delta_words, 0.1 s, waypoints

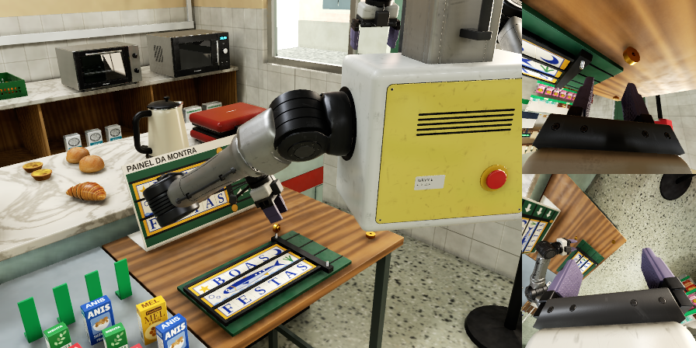R 302 153 1274, -2 98 20, 99 0 12, 94. L 36 618 1172, 45 88 -15, 30 1 95, 46. Base. Camera 697, -1 39 92, 100 2 0

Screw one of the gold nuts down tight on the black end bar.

R right 0 tipnear 1 L down 5 away 15 tipnear 4 cw 12 tipright 10 B500500500
